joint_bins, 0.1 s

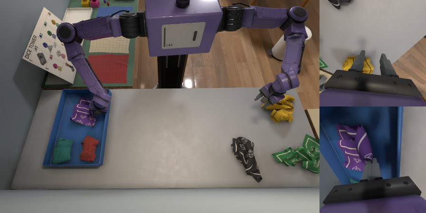R joints 118 93 30 117 -100 -96 70, 347 -510 825, -3 -45 -89, 6 89 -45, 3. L joints 126 91 46 116 56 99 -72, 408 415 933, 0 0 -100, -92 -38 0, 45. Torso joints 776. Base. Camera 766 -151 1757, -42 2 -91, 8 100 -1

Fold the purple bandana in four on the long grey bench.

127 126 127 128 126 130 130 49 128 128 128 128 128 128 128 122 128 128 128 128
